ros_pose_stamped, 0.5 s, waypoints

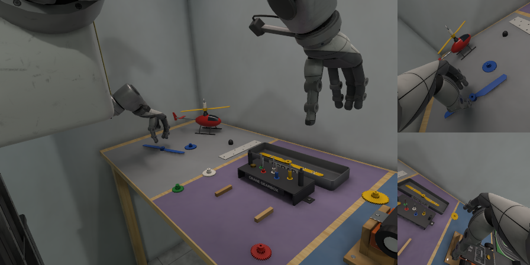R 483 -214 273, 0 0 -100, 100 0 0, 104, tips 9 -10 133, 25 112 135, 7 113 135, -11 113 131. L 418 470 59, 0 0 -100, -94 -35 0, 33, tips 15 -26 134, 26 -75 135, 7 -75 135, -11 -44 71. Base. Camera 37 -474 424, 49 80 -34, 83 -55 -12
right_pose: {position: {x: 0.4829, y: -0.2137, z: 0.2729}, orientation: {x: -0.707, y: -0.707, z: 0.001, w: 0.000}}
right_gripper: {position: 0.1037}
right_thumb: {thumb_x: 0.0088, thumb_y: -0.0100, thumb_z: 0.1331}
right_index: {index_x: 0.0249, index_y: 0.1122, index_z: 0.1349}
right_middle: {middle_x: 0.0065, middle_y: 0.1127, middle_z: 0.1353}
right_ring: {ring_x: -0.0114, ring_y: 0.1131, ring_z: 0.1313}
left_pose: {position: {x: 0.4180, y: 0.4700, z: 0.0593}, orientation: {x: 0.820, y: -0.572, z: -0.001, w: 0.001}}
left_gripper: {position: 0.0328}
left_thumb: {thumb_x: 0.0145, thumb_y: -0.0260, thumb_z: 0.1344}
left_index: {index_x: 0.0257, index_y: -0.0750, index_z: 0.1354}
left_middle: {middle_x: 0.0066, middle_y: -0.0750, middle_z: 0.1354}
left_ring: {ring_x: -0.0108, ring_y: -0.0437, ring_z: 0.0710}
base: {forward: 0.0000, left: 0.0000, turn_left: 0.000}

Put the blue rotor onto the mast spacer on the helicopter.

right_pose: {position: {x: 0.4825, y: -0.2147, z: 0.2729}, orientation: {x: -0.707, y: -0.707, z: 0.002, w: -0.001}}
left_pose: {position: {x: 0.4165, y: 0.4706, z: 0.0271}, orientation: {x: 0.830, y: -0.557, z: -0.001, w: 0.002}}
left_gripper: {position: 0.0278}
left_thumb: {thumb_x: 0.0147, thumb_y: -0.0293, thumb_z: 0.1344}
left_index: {index_x: 0.0257, index_y: -0.0723, index_z: 0.1354}
left_middle: {middle_x: 0.0066, middle_y: -0.0723, middle_z: 0.1353}
left_ring: {ring_x: -0.0109, ring_y: -0.0437, ring_z: 0.0706}
base: {forward: 0.0001, left: -0.0001, turn_left: 0.000}
